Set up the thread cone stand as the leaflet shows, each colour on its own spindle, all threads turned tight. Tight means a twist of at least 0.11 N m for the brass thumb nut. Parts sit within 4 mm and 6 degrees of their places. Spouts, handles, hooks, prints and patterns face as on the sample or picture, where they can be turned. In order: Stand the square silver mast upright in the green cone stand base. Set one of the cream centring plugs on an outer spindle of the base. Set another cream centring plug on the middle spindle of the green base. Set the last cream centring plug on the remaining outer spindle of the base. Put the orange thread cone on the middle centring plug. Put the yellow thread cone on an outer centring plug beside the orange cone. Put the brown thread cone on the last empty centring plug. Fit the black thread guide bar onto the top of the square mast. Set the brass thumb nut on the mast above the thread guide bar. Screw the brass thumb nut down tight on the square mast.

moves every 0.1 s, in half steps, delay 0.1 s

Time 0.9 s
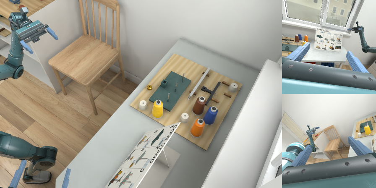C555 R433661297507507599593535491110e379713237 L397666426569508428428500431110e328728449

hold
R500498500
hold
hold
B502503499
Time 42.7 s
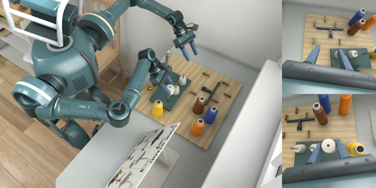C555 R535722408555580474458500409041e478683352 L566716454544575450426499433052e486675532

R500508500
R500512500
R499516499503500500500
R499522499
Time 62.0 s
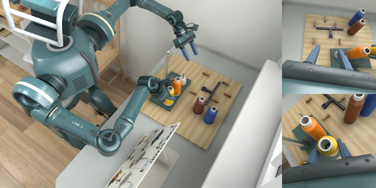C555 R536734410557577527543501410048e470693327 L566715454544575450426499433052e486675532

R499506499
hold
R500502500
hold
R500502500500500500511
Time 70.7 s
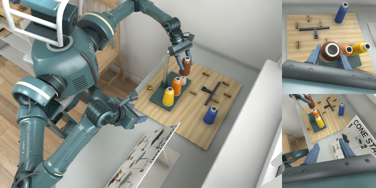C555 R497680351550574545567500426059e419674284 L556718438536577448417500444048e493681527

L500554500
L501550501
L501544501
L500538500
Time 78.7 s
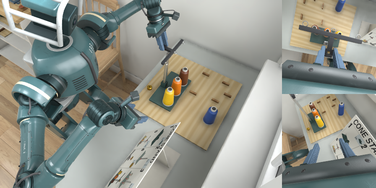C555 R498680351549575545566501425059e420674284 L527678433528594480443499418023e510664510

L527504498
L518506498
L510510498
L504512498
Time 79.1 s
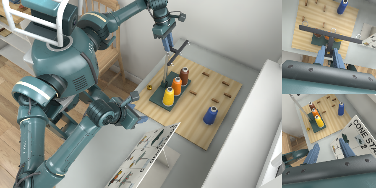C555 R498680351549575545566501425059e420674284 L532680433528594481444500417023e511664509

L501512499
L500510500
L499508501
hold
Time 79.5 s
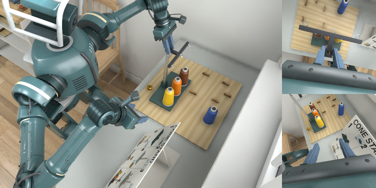C555 R498680351549575545566501425059e420674284 L532682433528594481444500417023e511665509

L500500500
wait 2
L500502500
hold
L500506500
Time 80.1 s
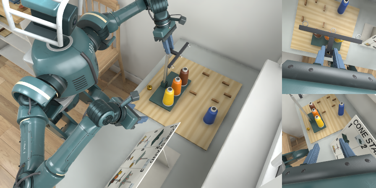C555 R498680351549575545566501425059e420674284 L532683433528594481444500417023e511666509

L500510500
L500514500
L500516500
L501514499
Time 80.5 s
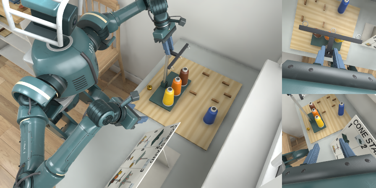C555 R498680351549575545566501425059e420674284 L532685433528594481444500417023e510667510

L500510500
hold
L500502500
hold
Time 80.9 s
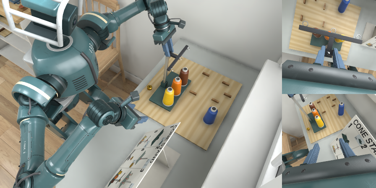C555 R498680351549575545566501425059e420674284 L532687433528594481444500417023e510667511

hold
L500500500501500501519
hold
L500500500500500500500
hold
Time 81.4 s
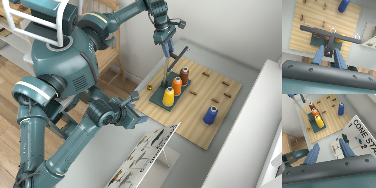C555 R498680351549575545566501425059e420674284 L532687432527594482444500417039e511667510

hold
hold
L494492503
L486486509503500500500
L468498514510502504503
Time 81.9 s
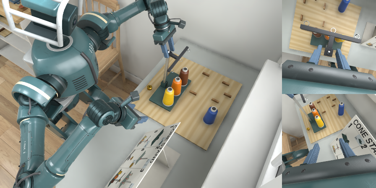C555 R498680351549575545566501425059e420674284 L531686433528594482444500417042e510666510

L452520513514506508500
L442556506516514512500
L441590499519522515500
L450608492516524509500e504524496
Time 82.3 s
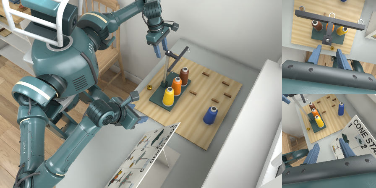C555 R498680351549575545566501425059e420674284 L520694435520597491438505422045e511669510

L461614486511524502500
L473616488507516501500
L483618492506510505500
L490616493506504514500
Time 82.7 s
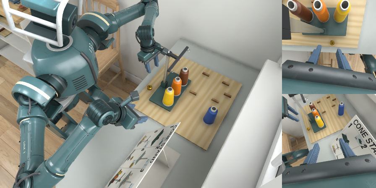C555 R498680351549575545566501425059e420674284 L512720433516599496427509433045e512677509

L493606496505498521500
L496582496505496521500
L497552497503496517500
L499524499502498510500
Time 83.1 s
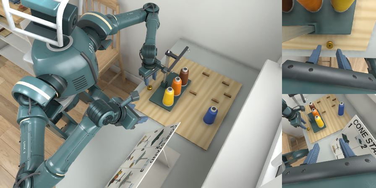C555 R498680351549575544566501425059e420674284 L511740432502600501426502433045e513685507

hold
hold
hold
hold
L499510501
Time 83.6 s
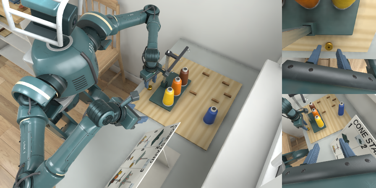C555 R498680351549575545566501425059e420674284 L510742432499600501426500432045e513686507

L497520503
L496530504499498499500
L497536503e496506504
L499528501
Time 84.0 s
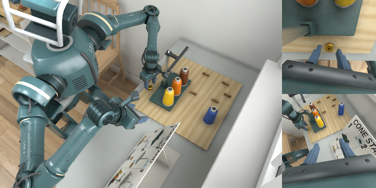C555 R498680351549575545566501425059e420674284 L510747433499600501427500432045e512687507

L500516500
L500508500
hold
hold
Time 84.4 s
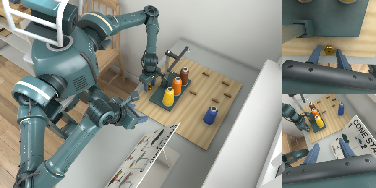C555 R498680351549575545566501425059e420674284 L510751433500600501427500432045e512688507

L500500500500500500460
L500500500500500500460
L500500500500500500460
L500500500500500500466
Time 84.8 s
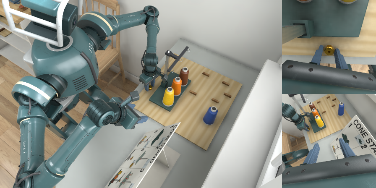C555 R498680351549575545566501425059e420674284 L510751433500600501427500432027e512688507

hold
hold
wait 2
L500488500
L499474499500500497500
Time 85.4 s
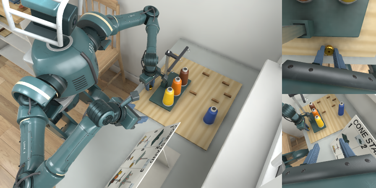C555 R498680351549575545566501425059e420674284 L510750433499600501427500432026e512687508

L497450497498502493500
L496424493497502489500
L495402490495496487500
L498390490495488487500
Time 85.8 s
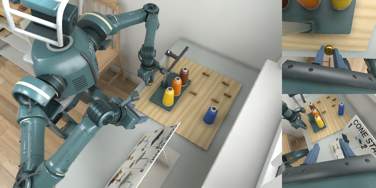C555 R498680351549575545566501425059e420674284 L509734432507600498428504431026e512682508

L504386493496476493500e512452487
Re501500499 L507388496496462499500e511450485
L511396500496448504500e509456484
L516406501496442507500e508460486
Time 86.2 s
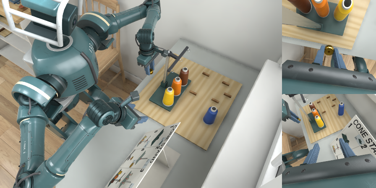C555 R498680351549575545566501425059e420674284 L511709431510599497450503414026e515672505

L518420501497440509500e504454487
L520430502499438507500e500450492
L519440504499436507500e494450497
L519450504499436507500e492454500
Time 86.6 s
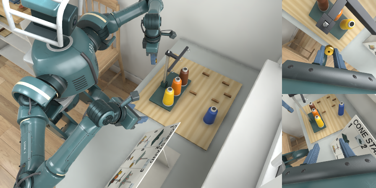C555 R498680351549575545566501425059e420674284 L515693431505600500495500400026e515661503

L519458504499436507500e490458499
L517464502499436504500e493470499
L514470502500436503500e496478496
L511476502500436503500e493474499
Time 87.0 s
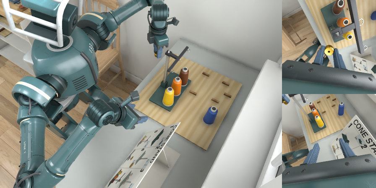C555 R498680351549575545566501425059e420675284 L519685432501600501543500410026e513654502

L511480502500436503500e489470500
L510482501500438503500e492476500
L508486500500436503500e489474500
L507488501500436500500e486470500
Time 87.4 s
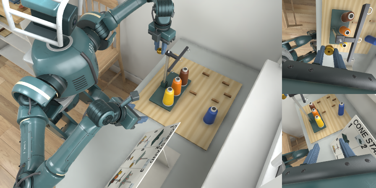C555 R498680351549575545566501425059e420674284 L521681432498600501581502441026e511648502

L511488502500442500500e485470502
L516488501500450500500e483466501
L518488501500466500500e486472498
L517490499500482500500e493484496
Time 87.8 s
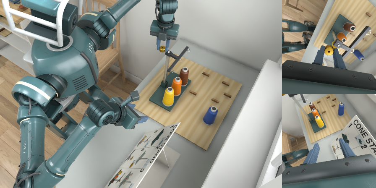C555 R498680351549575545566501425059e420674284 L524679432498600501597502475026e507641503

L510494501500492500500e497492497
L504498501
hold
hold
L504502501
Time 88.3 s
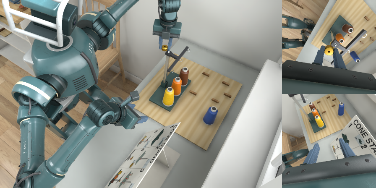C555 R498680351549575545566501425059e420674284 L526678432498600501598502478026e507640502

L511502502
L519502506
L521504506
L519508506
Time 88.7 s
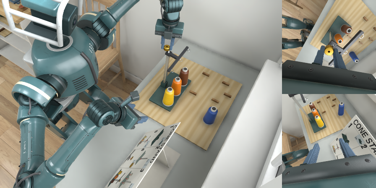C555 R498680351549575545566501425059e420674284 L529679433498600501598502478026e507641502

L513508504
L507510501
L503512500
L500514500
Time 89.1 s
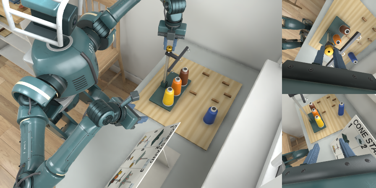C555 R498680351549575545566501425059e420674284 L531681434498600501598502478026e508643503

L499514499
L500510500
L500506500
hold
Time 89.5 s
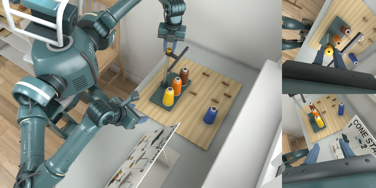C555 R498680351549575545566501425059e420674284 L531683434498600501598502478026e508643503

hold
L500504500500532500500
L500504500500566500500
L500504500499590499500
L501504501499602499500e504510501
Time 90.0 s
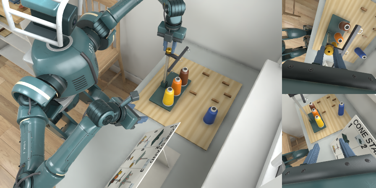C555 R498680351549575545566501425059e420674284 L531683434498600501580502440026e509645503

L501504501499608499500
L500504500499610499500
L500502500500610500500
L501502501499608501500e504510498
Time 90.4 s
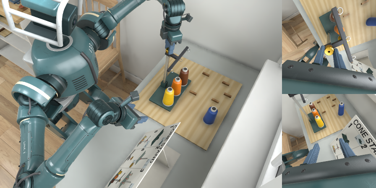C555 R498680351549575545566501425059e420674284 L531683434499600501511502401026e511648502

L501502501497610500500
L500502500499610499500
L500502500500610500500
L500502500500608500500e504508498
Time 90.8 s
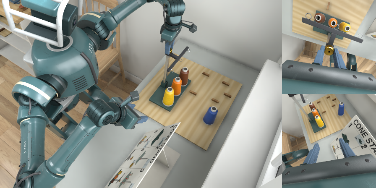C555 R498680351549575545566501425059e420675284 L531683434498600501434500425026e512651502

L500502500499610501500
L500502500499610501500
L501502501497608500500e503508500
L500502500497608500500e497496503
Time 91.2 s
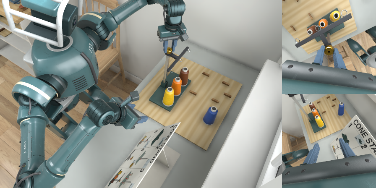C555 R498680351549575545566501425059e420675284 L531683434498600501400498498026e513652502

L500502500499608499500
L500502500499610499500e501502499
L503502500499608501500
L503502500499608501500e497494500
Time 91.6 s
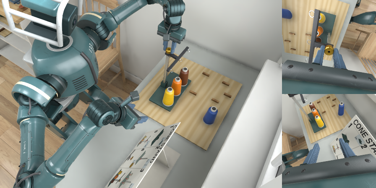C555 R498680351549575545566501425059e420674284 L531683434498600501431498572026e513653502

L500502500499608499500
L500502500499608499500e500504503
L500502500497608500500e497496503
L501502499499606501500
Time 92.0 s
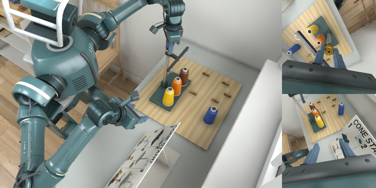C555 R498680351549575545566501425059e420674284 L531683434498600501506499600026e512652502

L500502500500596500500e500502500
L500502500499578501500
L500502500499544501500
L501502501500516500500
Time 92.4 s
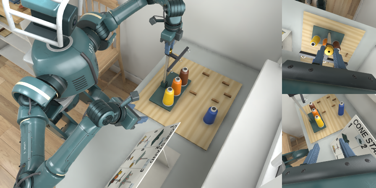C555 R498680351549575545566501425059e420675284 L531683434498600501558500581026e513653502

L500502500
hold
L500502500500500500517
hold
hold
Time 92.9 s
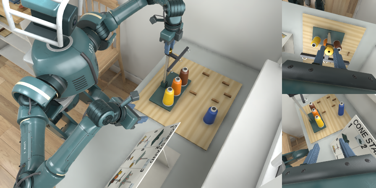C555 R498680351549575545566501425059e420675284 L531683434498600501560500580032e513653502

hold
L500500500500494500500
L500500500500466500500
L500500500500436500500
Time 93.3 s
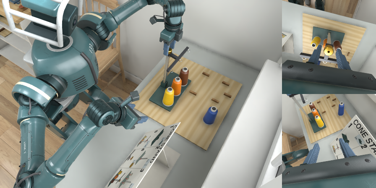C555 R498680351549575545566501425059e420675284 L531684434498600501555500583043e513653502

L500500500501414499500e494488503
L500500500501400499500
L500498500500394500500
L500500500500392500500e493486502
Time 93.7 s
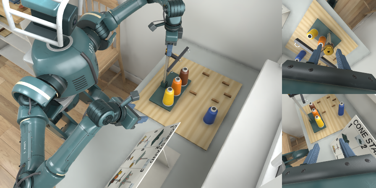C555 R498680351549575545566501425059e420674284 L531684434499600501490499600043e512651502

L501500499501392499500
L500500500503390500500
L500500500500392500500
L500500500500392500500e492484503
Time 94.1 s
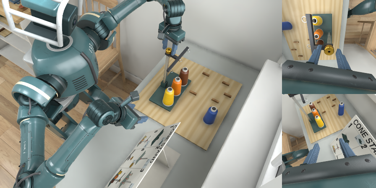C555 R498680351549575545566501425059e420675284 L531684434498600502420498560043e511648503

L500500500501392499500
L500498500501392499500
L500500500500392500500
L500500500500392500500e492484500
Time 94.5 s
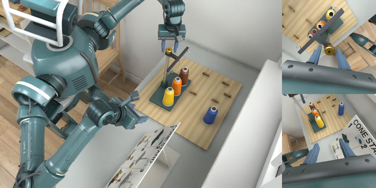C555 R498680351549575545566501425059e420674284 L531684434499600501402499482043e509645503

L500500500503392500500
L500500500503392500500
L500500500500392500500
L500500500500392500500e489484500
